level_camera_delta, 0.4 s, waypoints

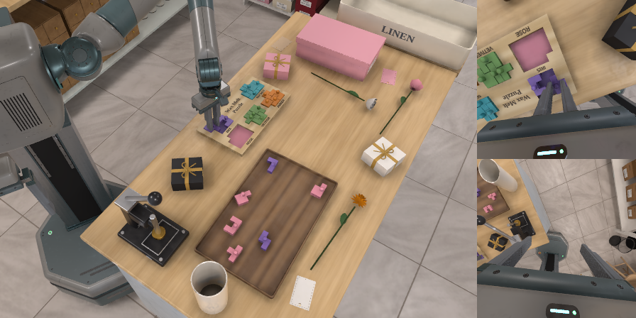R -454 740 363, 0 100 0, -89 0 -45, 128. L -92 1109 926, 0 100 0, -75 0 -66, 19. Base. Camera 1142, 0 82 57, 100 0 0

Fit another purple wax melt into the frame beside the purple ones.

R501500500500500500500 L510464493500489500505 B500500500
